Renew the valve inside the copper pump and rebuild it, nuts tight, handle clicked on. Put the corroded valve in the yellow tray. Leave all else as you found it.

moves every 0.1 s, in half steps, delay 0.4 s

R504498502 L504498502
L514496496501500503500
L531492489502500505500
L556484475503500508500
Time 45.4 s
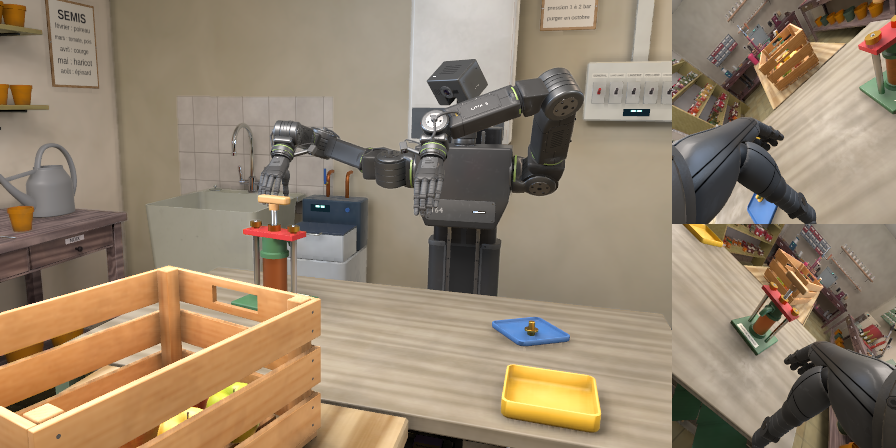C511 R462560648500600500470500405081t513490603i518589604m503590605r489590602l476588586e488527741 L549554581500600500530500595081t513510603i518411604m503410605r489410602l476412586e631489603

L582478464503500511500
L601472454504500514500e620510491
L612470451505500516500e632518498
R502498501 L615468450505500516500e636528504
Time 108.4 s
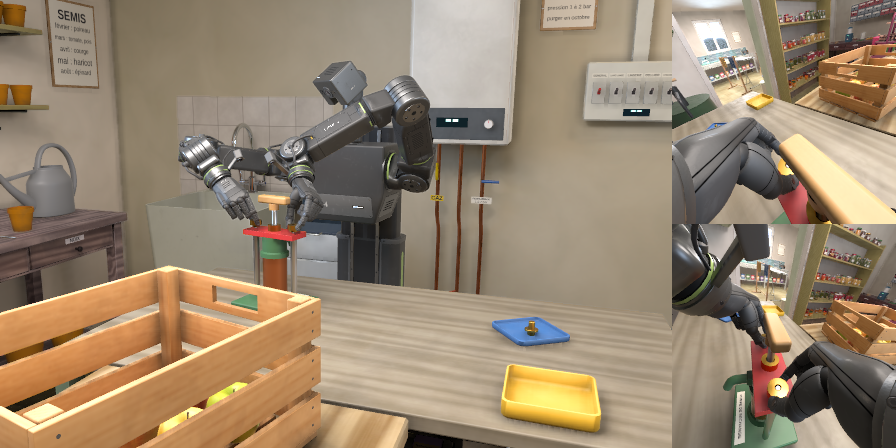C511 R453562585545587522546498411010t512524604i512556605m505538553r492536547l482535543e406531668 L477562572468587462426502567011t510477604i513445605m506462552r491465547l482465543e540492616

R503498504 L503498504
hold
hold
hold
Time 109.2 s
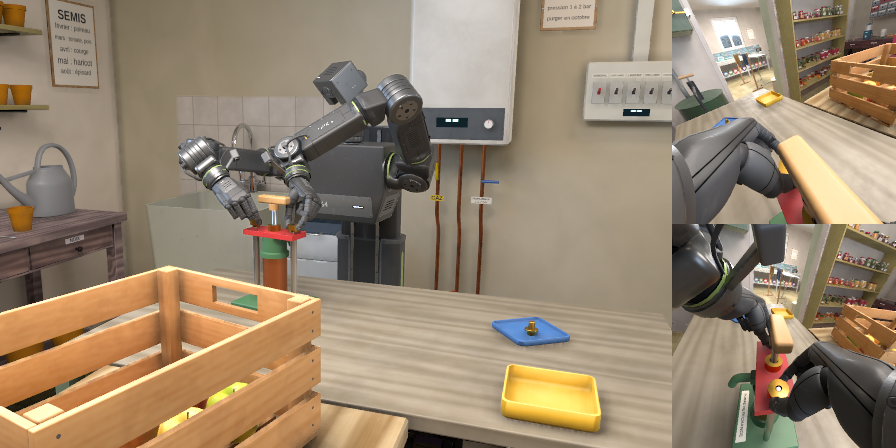C511 R453562585544587523550498413010t511524604i512555605m505538553r492536547l482535543e406531667 L477562572470587461423502564010t513477604i513445605m506462552r491464547l482465543e539492616

Rt502512497i502488497 Lt503488497i501511497
Rt501506499i501494499 Lt502494499i501506499
R501494503500502500500t500499500i500500501 L502494501500502500500t500501500i501500500e494494508
R501494503500506500500i500501500 L502494501500506500500i500499500
R503496504500512500500t500498500i500501500 L502494501500510500500t500502500i500499500
R503498504500520500500t500498500i500502499 L502498501500520500500t500502500i500498500
R501500503500530500500t500497500i500503500 L504500500500530500500t500503500i500497500
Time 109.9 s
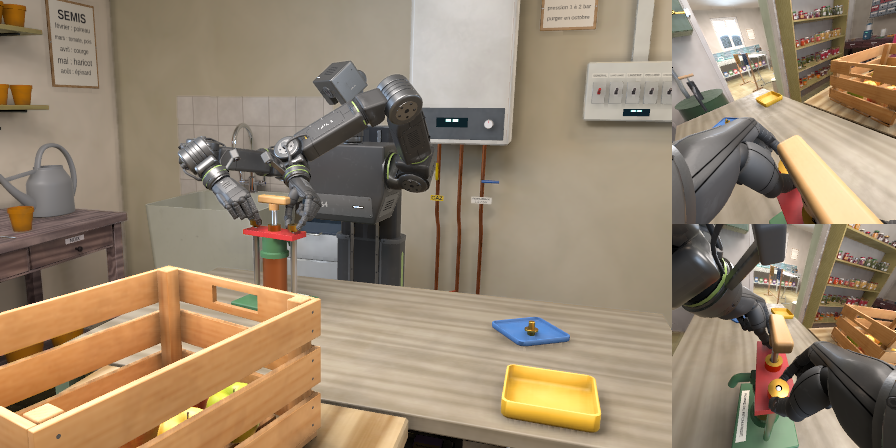C511 R453562585544587523550498413011t511524604i512556605m505538553r492536547l482535543e406531667 L477562572470587461423502564011t513477604i513444605m506462552r491464547l482465543e539492616

R500502504500548500500t501495500i500505500m500499504r500498502l501499502 L505502498500548500500t500505500i500495500m500501504r500500502l500500502
R501502507499562502500i500503500m500500505r500499503l500499504e478450550 L505502498500562500500m500500505r500502505l501502504
R503500508499576502500m500500505r500498506l501498505 L505502498500576500500m500500505r500501503l500501503e604536453
R503500508500582500500m500500505r500499503l500499502 L505502498500582500500m500500505r500502504l501502504e623568438
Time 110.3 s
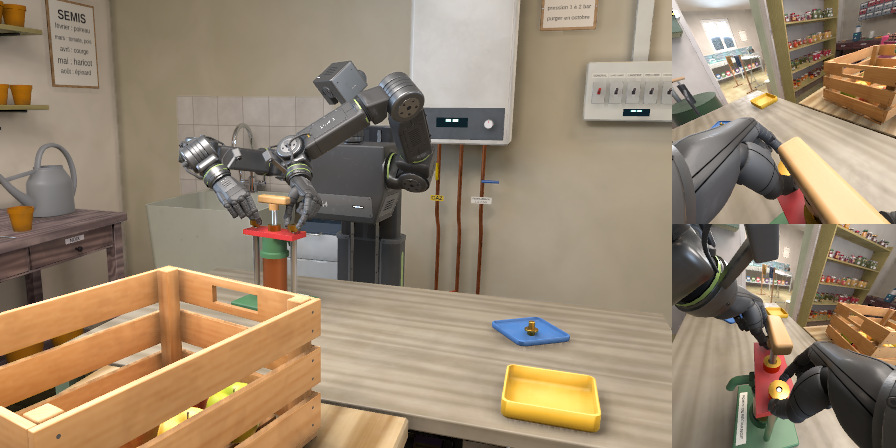C511 R453561585546587520543498410014t511521604i512558605m505538553r492536547l482535543e405530669 L476561572467587463428502570015t512479604i513442606m506462552r491464547l482465543e540491617

R504500509500586500500m500499504l500500501e534382529 L507502495499586502500m500501504r500502503l500501503e629590435
R504502509501586498500m500500502r500500502l500500501e544398514 L507502490499586502500m500501504l501501503e614582456
R504500509501586498500m500500502e538436500 L505500491501586503500r500500502e592562476
R503500508500586500500l501499502e533464484 L501500494502588501500l500500501e569546489
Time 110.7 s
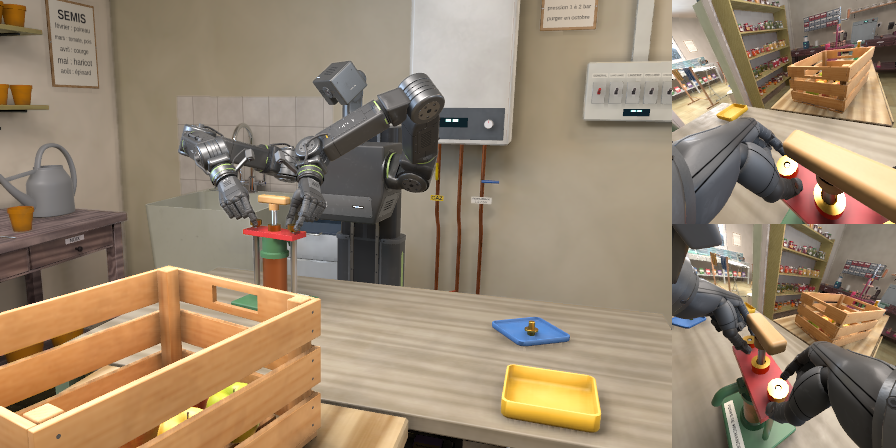C511 R453562586549587501506498400020t512517604i512562605m505537558r492534551l482533547e402523677 L476562572456587478459502591021t512483604i513438606m506462557r491465551l482466546e552492613

R502498505497588501500r500500502l500500501 L497498496502588501500l500500501
R503496504497590501500l500500501 L497498496499588502500r500500501
R505496503497590501500e568470448 L497498494499586502500r500500501
R509498505500588500500r500500501l500500501 L497498492498586504500
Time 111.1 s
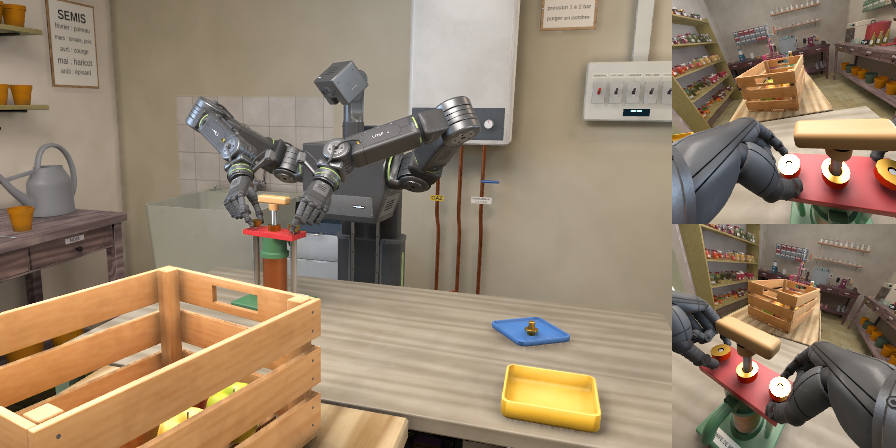C511 R453563586544587478457500410020t512517604i512562605m505537561r492534553l482533548e407505681 L477563572451587503509501600021t512484604i513437606m506464562r491467554l482467549e572505605

R509498505500588500500e595468439 L497498494501588503500
R509498505500588500500e602476439 L495496497501588503500
R507498504502586501500e618472444 L495496502501586503500
R506500506502580501500e622476454 L494498503501578503500
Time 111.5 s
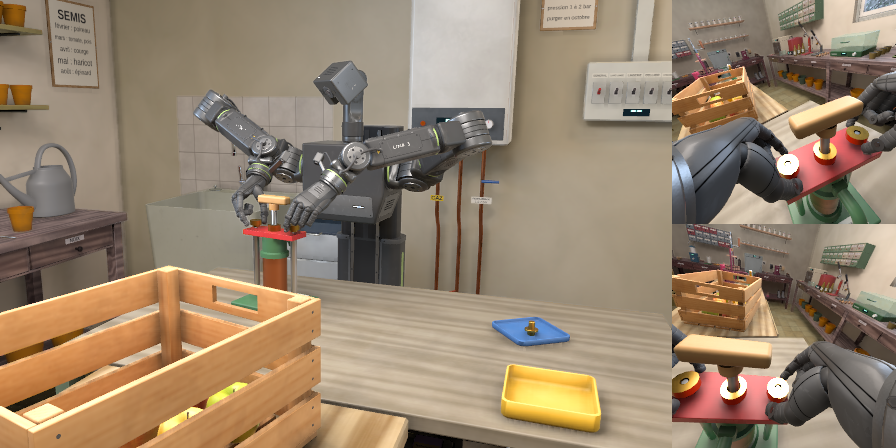C511 R453563586527587458417498444020t512517604i512562605m505537562r492534555l482533549e415501675 L477563572460588527558501582021t512484604i513437606m506464562r492467555l482467550e579513603

R506498506502566501500e601486463 L495498504501566503500
R506498506500550500500e568502470 L495498504501550503500
R503498504500530500500 L495498504499530502500
hold
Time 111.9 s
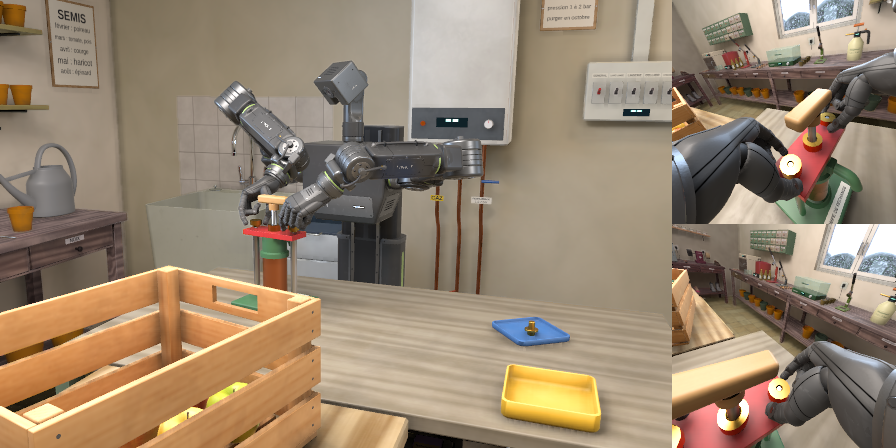C511 R453563586500587450400498497020t512517604i512562605m505537562r492534555l482532550e437494664 L476562571480587546593501538021t512484604i513437606m506464562r492467555l482467550e571529596

L498498504
hold
hold
Rt500503500i500497500 Lt500497500i499503500
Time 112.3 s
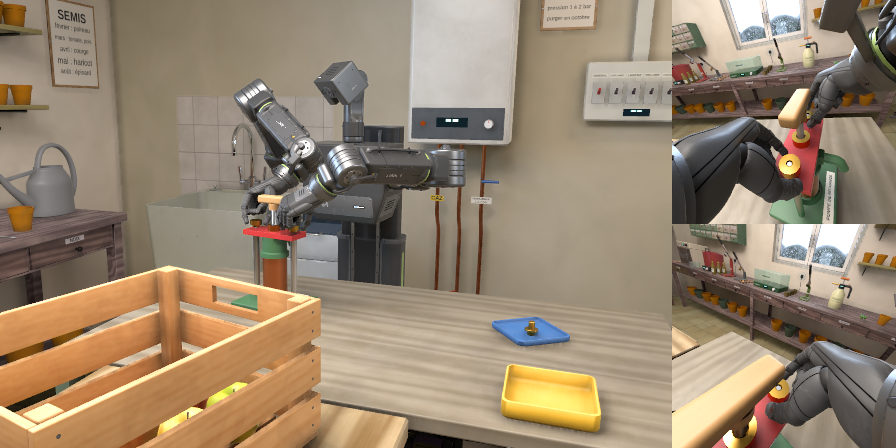C511 R454562586488587452402498520020t512517604i512562605m505537562r492534555l482532550e446494661 L476562571490587549599502516021t512484604i513437606m506464562r492467555l482467550e564532595

R499500502500498500500t500505500i500495500 Lt500495500i499506500
L498498504500498500500i500506500
R498498504500496500500t500505500i500495500 L500498504500496500500t500496500i500507500
R498498504500494500500t500504500i500495500 L501498503500494500500t500499500i501507500
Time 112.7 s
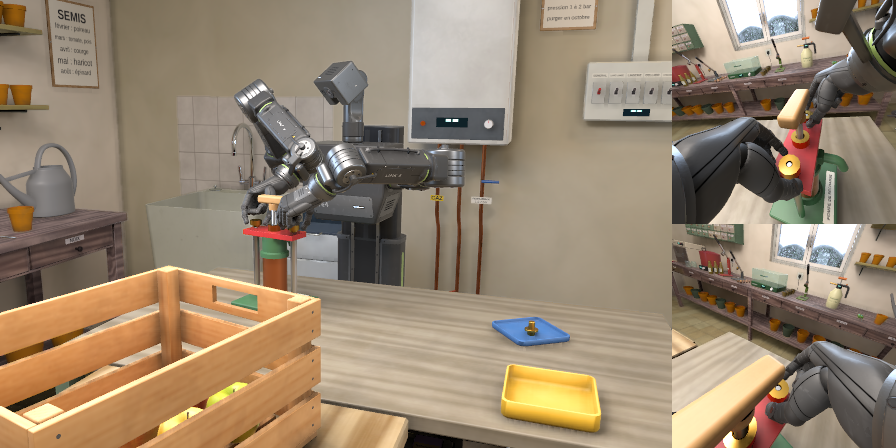C511 R454562586488587452402498520020t512517604i512562605m505537562r492534555l482532550e446494661 L476562571490587549599502515020t512483604i513438606m506464562r492467555l482467550e564532595

R498498504500490500500t500499500i500497500 L501498503500490500500t500501500i500505500
R498500504500482500500t501505499i501495499e472504506 L501498503500482500500t501496499i501506498
R498498504500470500500t502510497i502491497m500500498r500500498l501501498 L503498504498470499500t501490497i502511496m500500498r500500498l500500498
R496498503500454500500t502515496i502487496m500500497 L504498505498452499500t501486497i502514495m500500497l501500498
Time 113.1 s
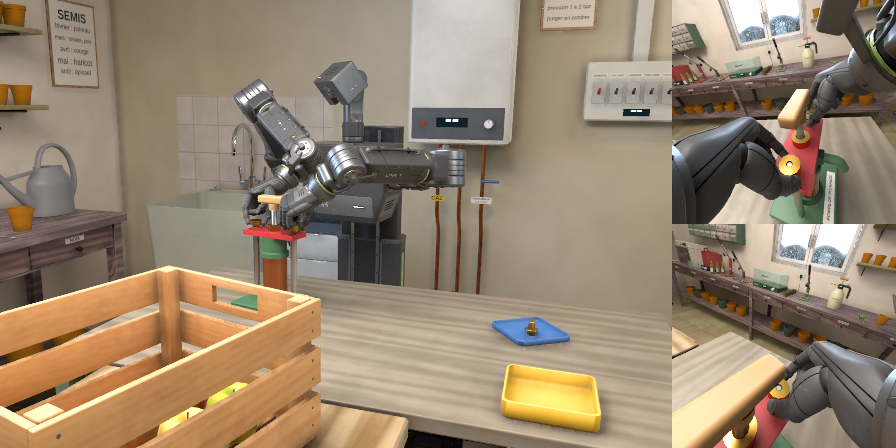C511 R454562586489587451402498518013t512521605i512557606m505537562r492534555l482532550e445494661 L476562571489587549598502517013t512479605i512444606m506464562r492467555l482467550e565532595

R496498503500438500500r500500497 L506498506498438499500t501487497r500500497
R494496503500426500500m500500497l500500498e404514544 L506498506500424500500i502513496m500500497l501499498e556446523
R495496502498418499500m500500497r500500498 L505498507500418500500m500500497r500500498
R493496501498414499500t500513496i502487496r500500498l500500498 L505498507500414500500r500500498l500500498
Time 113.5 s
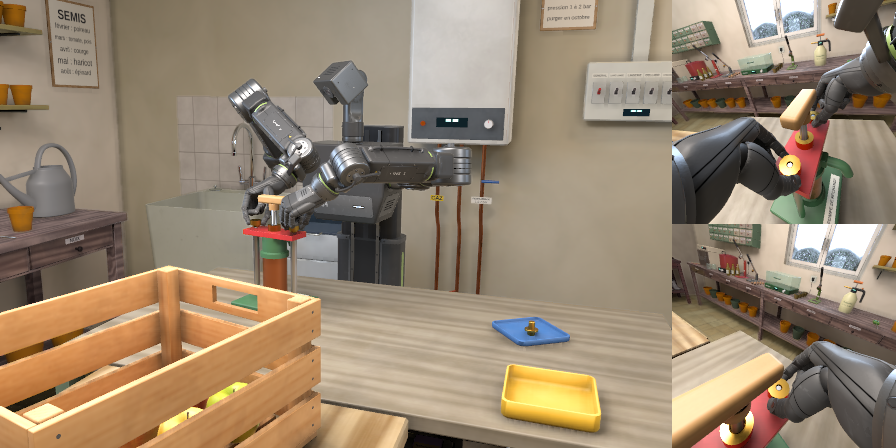C511 R453563586495587451400498506011t513522604i513555605m505537561r492534554l482533549e442494662 L476562571484587547596502529011t512479604i513446605m506463561r492467555l482467549e568531595

R493496501498412499500m500500497r500500498l500500498 L504498509500414500500m500500497r500500498l500500498e507416533
R494498499500414500500 L503500511500414500500e493442521
R496498498501414498500m500500498r500500498l500501498 L503498511500414500500t502488497m500500497r500500498l500500498e481466510
R496498498501414498500e435550533 L502498510499412502500e465474502
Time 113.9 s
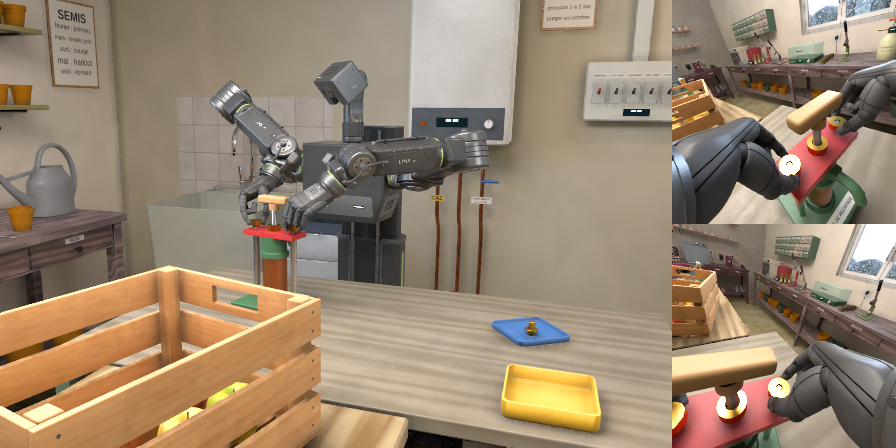C511 R453563586517587454407498463010t513523604i513555605m505537557r492534552l482533547e428495669 L477562571466587535573502568011t512478604i513446605m506463557r492467552l482467547e578523599

R496498498499412497500t501512497m500501498r500500498l500501498 L501498507499412502500e445472501
R496498495498414499500 L500498509499410502500m500499499r500499498l500499499
R497496494497414501500 L500498509498412499500e410464504
R499496493497414501500t502512497r499501499l500501499 L498496508498410499500e393456514
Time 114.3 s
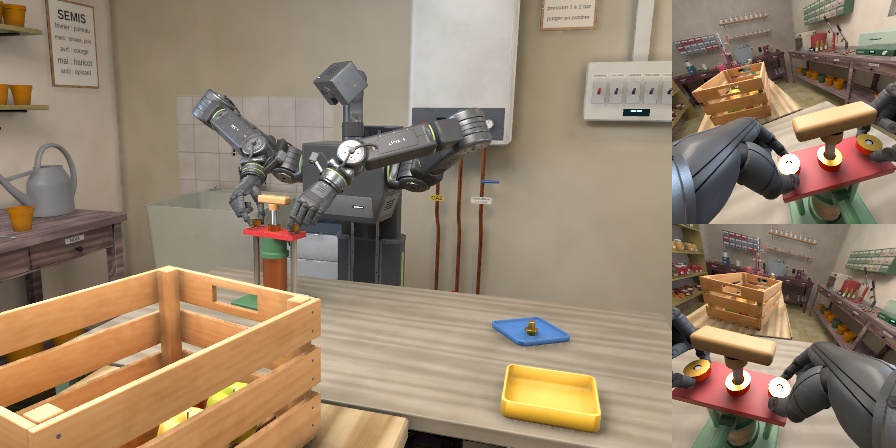C511 R453563586538587469438499421010t512524604i513556605m505537555r492534550l482534545e413500678 L477562572453587514531501595010t512477604i513445606m506463554r492467550l482467545e579511604

R500496496498412499500 L496496507499412497500e379442531
R501496498499414497500 L495494509501414498500e372434550
R503494499499420497500 L497494510501422498500t503488497r500499499l500499499e374438563
R504494500499434497500t501514496i502489497r500501499 L498492508500434500500e393454557
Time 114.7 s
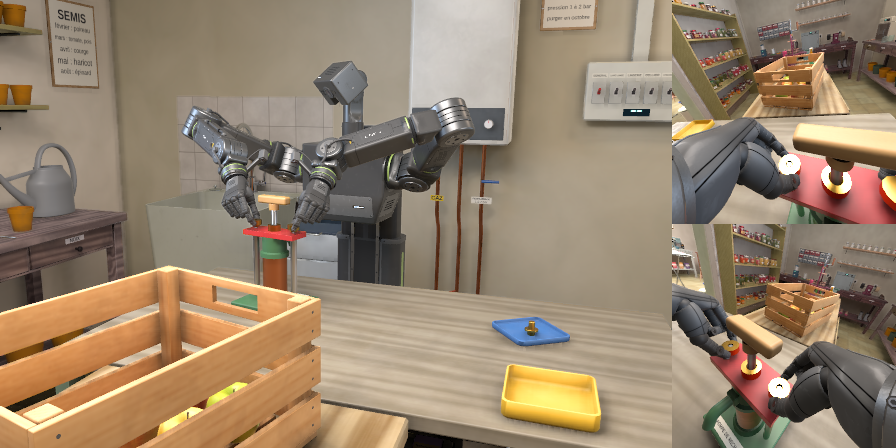C511 R453562585548587495491499400011t512523604i513555605m505538553r492534548l482535543e403516679 L477562572452587485473502596011t512477604i513446605m506462553r492466548l482466544e564504605

R504494500498450499500 L499492506498450499500e420478539
R504496500498470499500 L499494506500468500500
L500498504r499499500
R504498502
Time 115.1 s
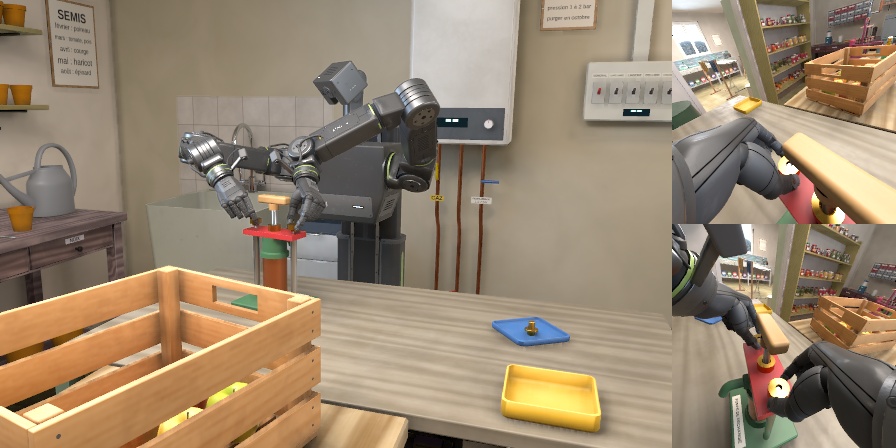C511 R453562585547587516534499406011t513523604i513555605m505538553r491535547l482535543e403528673 L477562572463587467436502577011t512477604i513446605m506462553r492465547l482465543e548495611

Lt502492498i501510497
Lt502496499i500506498
Lm500500501r500500501l501501501
R501492503499502502500 L501492503500502500500m500500502
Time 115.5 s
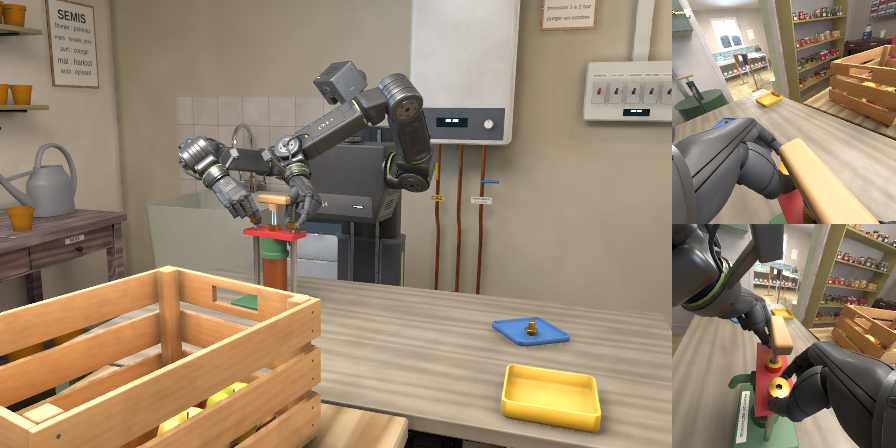C511 R453561585544586524550498413011t513523604i514555605m505538553r491536547l482535542e407531667 L477561572469587460423502564011t513477604i513446605m506462553r491465547l481465543e539492616

R501486503499504502500 L501486503500506500500r500500502l501501502
R501482503500512500500 L502482501500514500500
R503484504502522501500 L502486501500522500500
R502486505502532501500 L503486499502532501500
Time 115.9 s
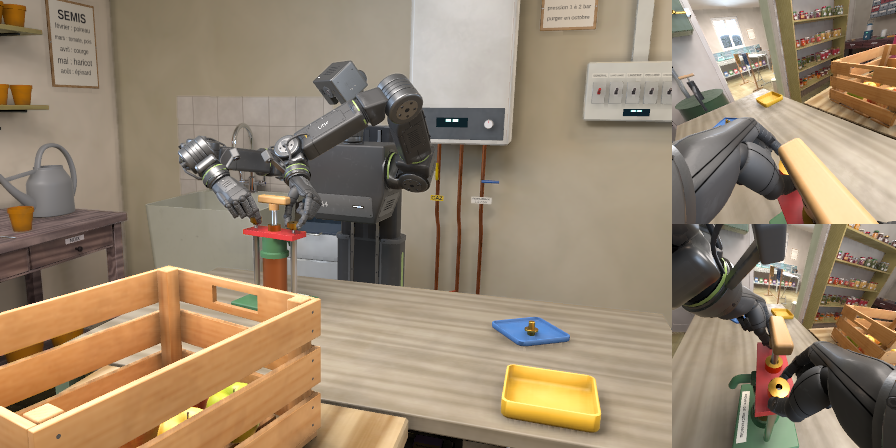C511 R453561585544586524550498413011t513523604i514555605m505538553r491536547l482535542e406531667 L477561572470587460423502563012t513478604i513445605m506462553r491464547l482465543e539492616

R500486504502538501500 L504488500502538501500
R499486506502542501500 L507486499502542501500e557496491
R495486509502544501500 L511488497502544501500
R482490525500544500500 L527490492502544501500t499495499e583514480
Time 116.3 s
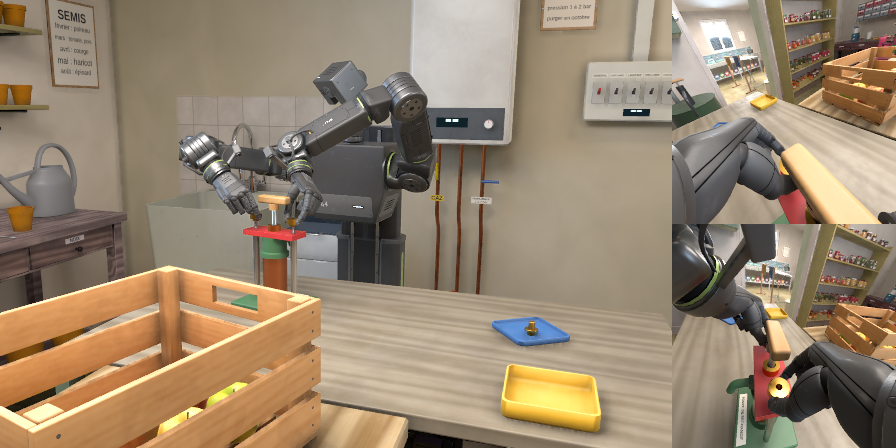C511 R453559585546587519540499408011t513523604i514555605m505538553r491536547l482535542e405529670 L476559572465587465431502572012t514478604i513445605m506462555r491464549l482466545e543491616

R468494540500544500500 L546494486502544501500e607534468
R455504555500542500500 L567500481499544502500e631556463
R452516561500542500500 L575514478499544502500t500493499i501508499e639578463
R464546556500542500500 L568544486499544502500t501495499i501506499e624604462
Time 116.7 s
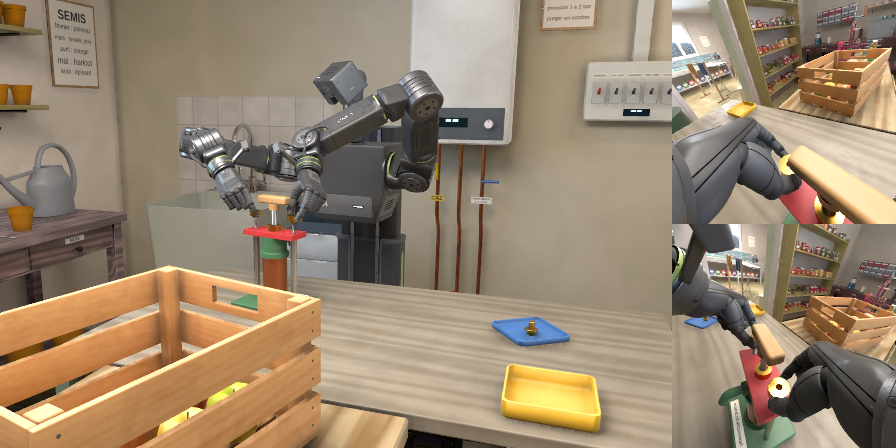C511 R452557587549587507515500401011t513523604i514555605m505538553r491536547l482535542e401523677 L478557572457587476452500587012t514479604i513445605m506462555r491464549l482466545e554491614

R478578545500542500500e491482543 L553574494500542500500t501493499i501508498r500500499e599610466
R496606534500538500500e496492516 L535602503498540499500t501494499i501506498l500500499e572610470
R505618530500536500500e491526500 L523618508497538501500e553602476
R508622527500534500500e483564489 L518624514497538501500t501492498i501507498
